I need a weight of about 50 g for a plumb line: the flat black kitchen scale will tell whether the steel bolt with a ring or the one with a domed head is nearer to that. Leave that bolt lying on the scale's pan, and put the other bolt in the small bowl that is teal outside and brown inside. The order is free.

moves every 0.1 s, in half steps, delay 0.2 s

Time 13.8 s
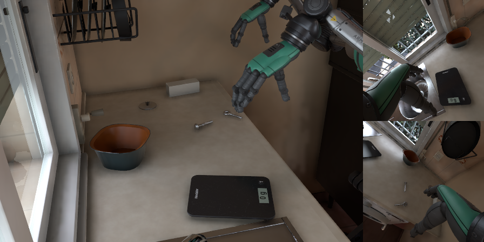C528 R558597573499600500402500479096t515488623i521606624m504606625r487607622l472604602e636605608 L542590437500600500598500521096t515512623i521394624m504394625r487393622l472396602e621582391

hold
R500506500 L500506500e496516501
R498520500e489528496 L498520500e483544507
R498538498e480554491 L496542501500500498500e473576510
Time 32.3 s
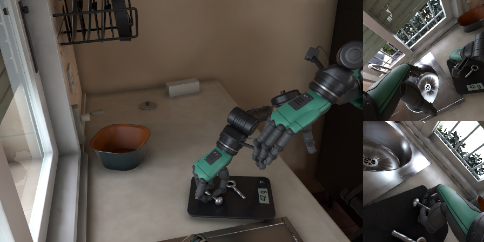C528 R512662437500600500411500454000t518536606i520555608m506545563r490542556l478542551e581636517 L548605405500600500598500521096t515512623i521394624m504394625r487393622l472396602e625613374

hold
hold
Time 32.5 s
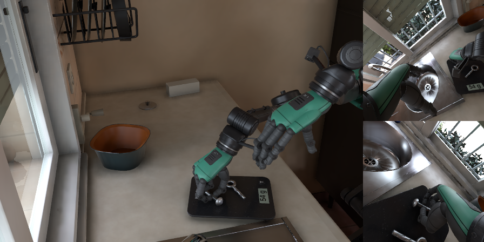C528 R512662438500600500411500454000t518536606i520555608m506545563r490542556l478542551e581636517 L548605405500600500598500521096t515512623i521394624m504394625r487393622l472396602e625613374

Rt502505498i500494496
R500498500t501502499i500498499
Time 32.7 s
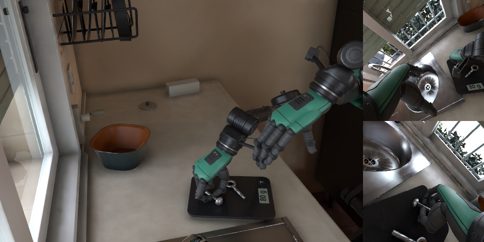C528 R512662438500600500411500454000t518536606i520555608m506545563r490542556l478542551e581636517 L548605405500600500598500521096t515512623i521394624m504394625r487393622l472396602e625613374

Rt500499500i500501500
R500492500t500499500
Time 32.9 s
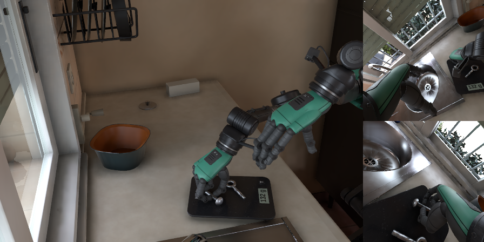C528 R512662438500600500411500454000t518536606i520555608m506545563r490542556l478542551e581636517 L548605405500600500598500521096t515512623i521394624m504394625r487393622l472396602e625613374

R502478502t500498500i500502500
R503462504t500497501i500502500
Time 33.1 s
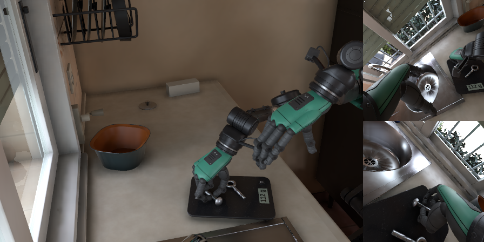C528 R512662438500600500411500454000t518535606i520555608m506545563r490542556l478542551e581636517 L548605405500600500598500521096t515512623i521394624m504394625r487393622l472396602e625613374

R511452520t500494500i500508500m500499503r500499502l500499501
R518450538t499494501i498509500m500499507r500497503l501498505
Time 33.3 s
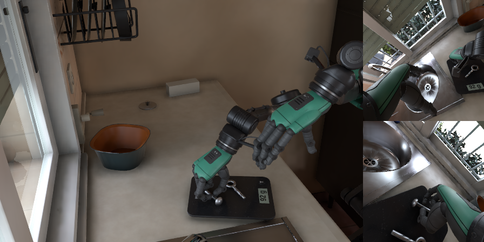C528 R512660438500600500411500454002t518534606i520557608m506545563r490542556l478542551e580634517 L548605405500600500598500521096t515512623i521394624m504394625r487393622l472396602e625613374

R525464551t500497500m500498507r500498506l500499503
R525480551m500500507r500499504l501498506
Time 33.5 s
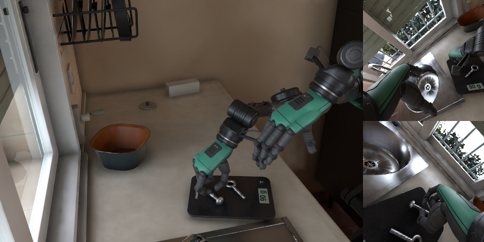C528 R514655440500600500411500454007t518530606i520561608m506544565r490542557l478542552e580634520 L548605405500600500598500521096t515512623i521394624m504394625r487393622l472396602e625613374

R516496534i499501500m500500505r500500503
Rr500500502
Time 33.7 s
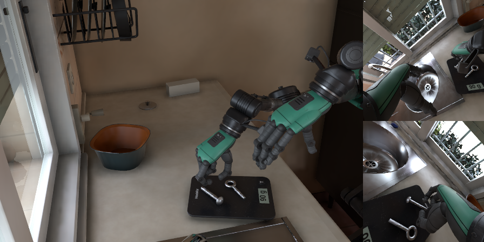C528 R516651445500600500411500455011t517528607i519566608m506543570r490540561l478540555e579636525 L548605405500600500598500521096t515512623i521394624m504394625r487393622l472396602e625613374

R502500500r500500502l500500502
Rr500500502
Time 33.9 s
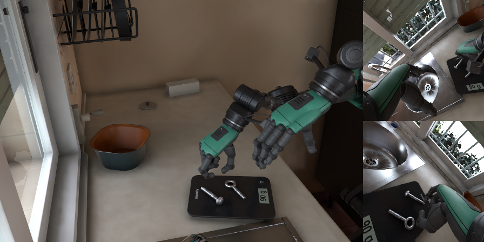C528 R517651448500600500411500455011t518528607i518566608m506544572r490540562l479539557e579636527 L548605405500600500598500521096t515512623i521394624m504394625r487393622l472396602e625613374

Rr500500502
Rr500500502
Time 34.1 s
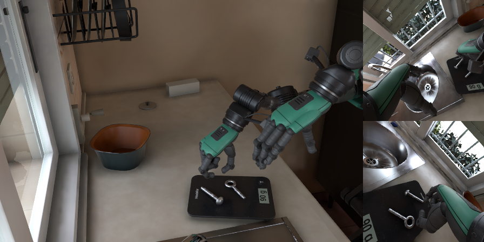C528 R517651448500600500411500454011t518528607i518566608m506544574r490540564l479539559e579636527 L548605405500600500598500521096t515512623i521394624m504394625r487393622l472396602e625613374

hold
hold
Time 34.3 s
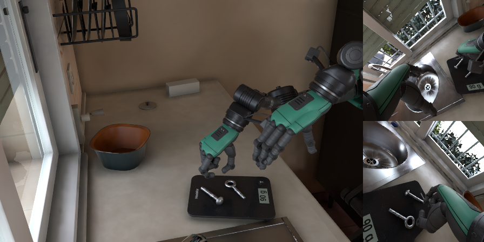C528 R517651448500600500411500454011t518528607i518566608m506544574r490540564l478539559e579636527 L548605405500600500598500521096t515512623i521394624m504394625r487393622l472396602e625613374

hold
hold
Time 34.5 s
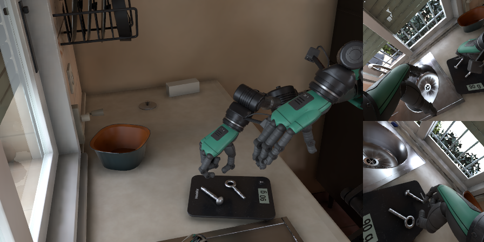C528 R517651448500600500411500454011t518528607i518566608m506544574r490540566l478539559e579636527 L548605405500600500598500521096t515512623i521394624m504394625r487393622l472396602e625613374

hold
hold
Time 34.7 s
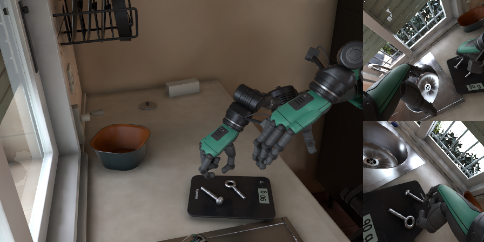C528 R517651448500600500411500454011t518528607i518566608m506544574r490540566l478539559e579636527 L548605405500600500598500521096t515512623i521394624m504394625r487393622l472396602e625613374

hold
R515504506t499495500i499504499
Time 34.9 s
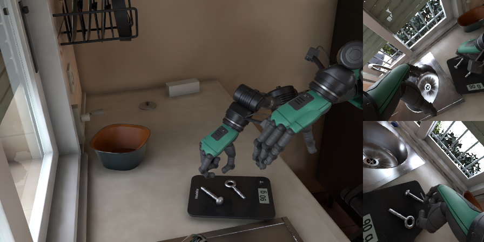C528 R517651448500600500411500454011t518528607i518566608m506544574r490540566l478539559e579636527 L548605405500600500598500521096t515512623i521394624m504394625r487393622l472396602e625613374

R531508513t498490501i498510500
R539518518500502500500t498490501e502522534
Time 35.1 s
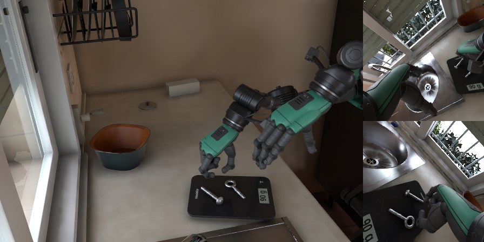C528 R517651448500600500411500454011t518528607i518566608m506544574r490540566l478539559e579636527 L548605405500600500598500521096t515512623i521394624m504394625r487393622l472396602e625613374

R539524518t498493500i499506500
R528534512502502500500t500497499
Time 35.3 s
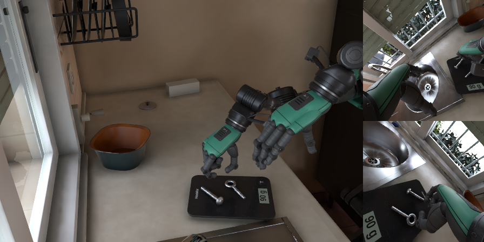C528 R520652449500600500411500454018t517524607i517570608m506544574r490540566l478539559e579638529 L548605405500600500598500521096t515512623i521394624m504394625r487393622l472396602e625613374

R515538506
R504536501500502500500
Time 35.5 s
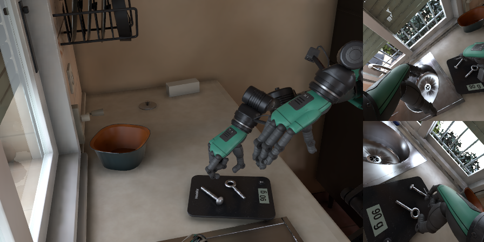C528 R524654451500600500411500455026t516518607i516575608m506544574r490540566l478539559e579641533 L548605405500600500598500521096t515512623i521394624m504394625r487393622l472396602e625613374

R502530500
R502522500
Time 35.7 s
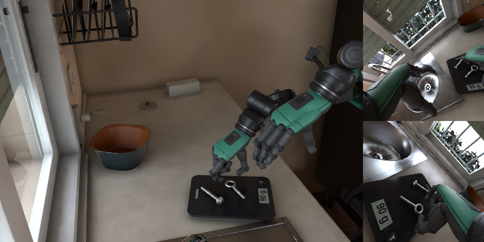C528 R526658452500600500410500456027t516517606i516576608m506544574r490540566l478539559e580643534 L548605405500600500598500521096t515512623i521394624m504394625r487393622l472396602e625613374

R500516502
hold
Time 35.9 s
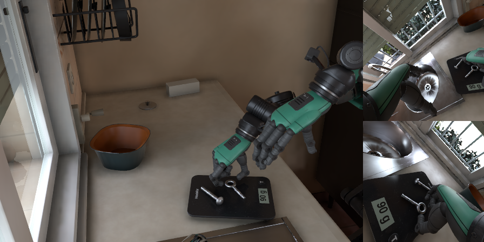C528 R526662451500600500410500456027t516517606i516576608m506544574r490540566l478539559e581646535 L548605405500600500598500521096t515512623i521394624m504394625r487393622l472396602e625613374

hold
R500502500i500501500
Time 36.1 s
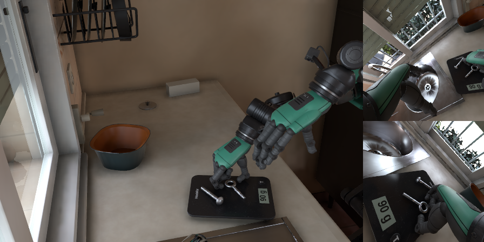C528 R526663451500600500410500456027t516517606i516576608m506544574r490540566l478539559e581646535 L548605405500600500598500521096t515512623i521394624m504394625r487393622l472396602e625613374

hold
hold
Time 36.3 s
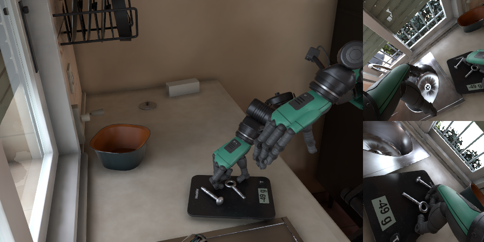C528 R526663452500600500410500456027t516517606i516576607m506544574r490540566l478539559e581646535 L549605405500600500598500521096t515512623i521394624m504394625r487393622l472396602e625613374

R500502500t500505500i500496501
R500504500
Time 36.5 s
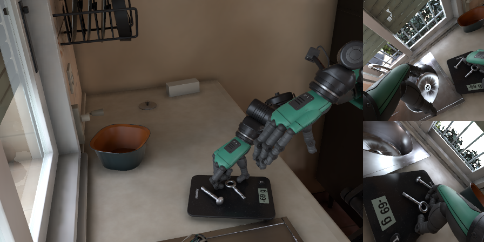C528 R526663452500600500410500456027t516517606i516576607m506544574r490540566l478539559e581646535 L548605405500600500598500521096t515512623i521394624m504394625r487393622l472396602e625613374

Ri500495501
Ri501495500
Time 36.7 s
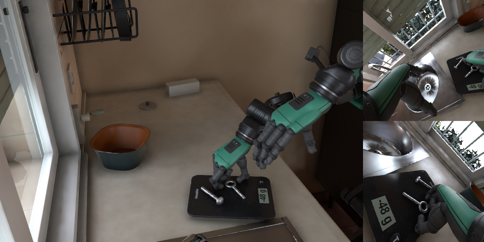C528 R526663452500600500410500456027t516518606i516576607m506544574r490540566l478539559e581646535 L548605405500600500598500521096t515512623i521394624m504394625r487393622l472396602e625613374

Rt501501500i501495500
Rt501501500i501495501
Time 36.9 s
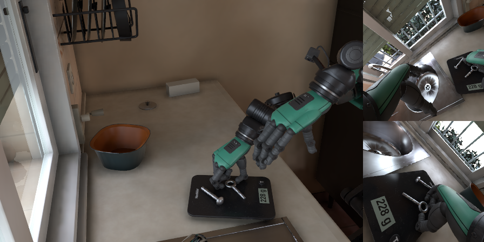C528 R526663451499600500410499456021t516522606i517572607m506544574r490540566l478539559e581646535 L548605405500600500598500521096t515512623i521394624m504394625r487393622l472396602e625613374

Rt500503500i500496501
Rt500504500i500496501
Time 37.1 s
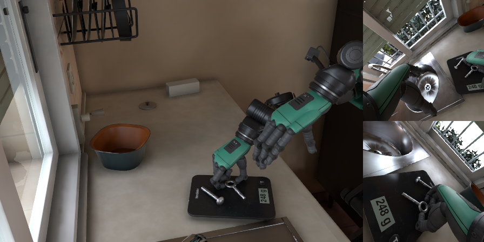C528 R526663451499600500410499456019t516522606i517569607m506544574r490540566l478539559e581646535 L548605405500600500598500521096t515512623i521394624m504394625r487393622l472396602e625613374

Rt499500500i499500500
Rt500502499i500498499r500500499
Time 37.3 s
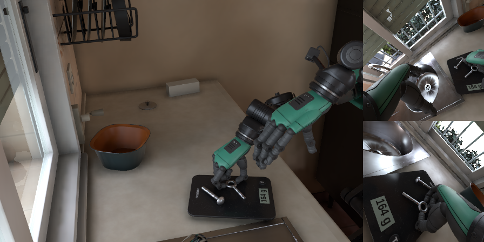C528 R526663451499600500410499456017t517523606i518567607m506544574r490540566l478539559e581646535 L549605405500600500598500521096t515512623i521394624m504394625r487393622l472396602e625613374

Rt501505498i501495498m500500497r500500497l501500497
Rt501507498i501493498
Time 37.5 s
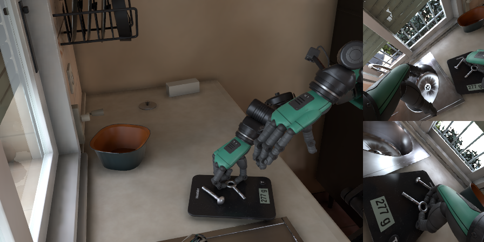C528 R526663451499600500410499456016t517524607i517566607m506544574r490540566l478539559e581646535 L549605405500600500598500521096t515512623i521394624m504394625r487393622l472396602e625613374

Rm500500497r500500497
Rt500507498i501492498m500500497r500500497l501500498
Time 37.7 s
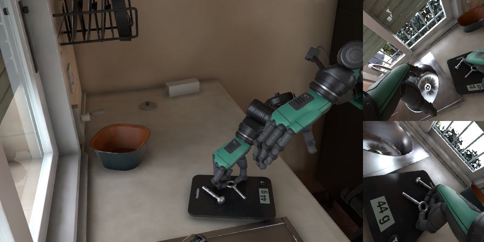C528 R526663451500600500410500456015t517525606i517566607m506544573r490540565l479539559e581646535 L548605405500600500598500521096t515512623i521394624m504394625r487393622l472396602e625613374

Rm500500497l500500498
Rm500500497r500500497l500500498
